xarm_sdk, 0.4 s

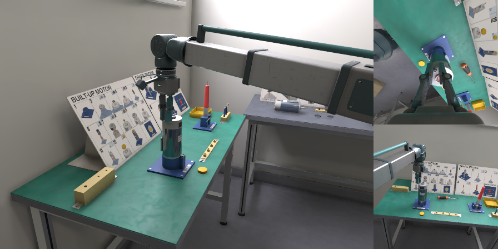R 811 -271 211, 0 0 -100, 90 -44 0, 13. Base. Camera 452 498 500, 33 -88 -35, -93 -35 2
arm.set_servo_cartesian([811.1, -271.0, 211.2, 179.8, 0.1, 63.7])
arm.set_gripper_position(111)
base.move(0.0, 0.0, 0.0)

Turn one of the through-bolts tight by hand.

arm.set_servo_cartesian([801.3, -272.0, 211.1, 179.8, 0.1, 127.1])
base.move(-0.1, 0.0, 0.0)
